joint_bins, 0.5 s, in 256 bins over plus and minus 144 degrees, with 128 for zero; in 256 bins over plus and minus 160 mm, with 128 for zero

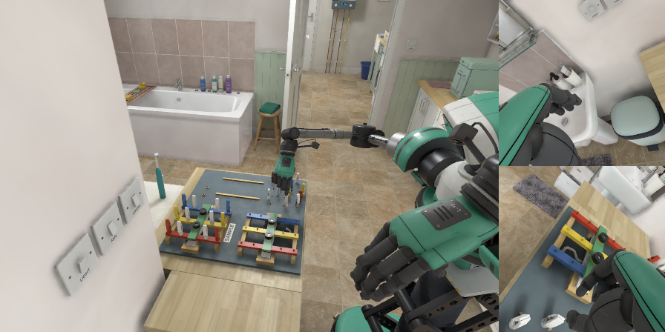R joints 43 73 -30 95 108 -79 -58, 467 -343 112, 0 0 -100, 32 95 1, 10, tips 15 29 124, 15 64 126, 6 43 74, -10 40 66, -21 39 60. L joints 119 58 -55 85 -100 111 -157, 472 346 483, 0 0 -100, -100 0 0, 96, tips 15 12 123, 21 -106 124, 4 -106 125, -13 -107 122, -28 -104 102. Torso joints 250. Base. Camera 707 603 831, -8 -84 -53, -100 9 1

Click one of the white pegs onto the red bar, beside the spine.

125 130 128 128 129 130 127 29 128 128 128 128 128 128 128 128 128 128 128 128 128 128 128 128 128 128 128 128 128 128 255 128 128 128 128 128 128 128 128 128 128 128 128 128 128 128 128 128 128 128
